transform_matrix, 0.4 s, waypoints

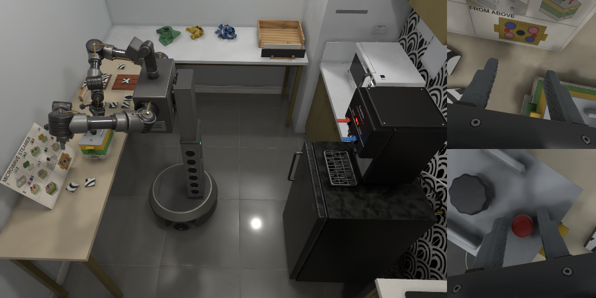R 465 23 155, 25 23 -94, 68 -73 0, 36. L 569 233 204, 34 -1 -94, -4 -100 0, 53. Base. Camera -354 1400 1522, 1 -65 -76, -100 -2 0
right matrix: 0.685 0.684 0.253 0.465 0.642 -0.730 0.235 0.023 0.345 0.002 -0.939 0.155; gripper: 0.036
left matrix: 0.938 -0.038 0.344 0.569 -0.037 -0.999 -0.010 0.233 0.344 -0.003 -0.939 0.204; gripper: 0.053
base: 0.000 0.000 0.000

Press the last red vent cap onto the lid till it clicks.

right matrix: 0.689 0.679 0.254 0.468 0.637 -0.734 0.234 0.015 0.346 0.001 -0.938 0.182
left matrix: 0.938 -0.038 0.344 0.552 -0.037 -0.999 -0.010 0.202 0.344 -0.003 -0.939 0.204; gripper: 0.039
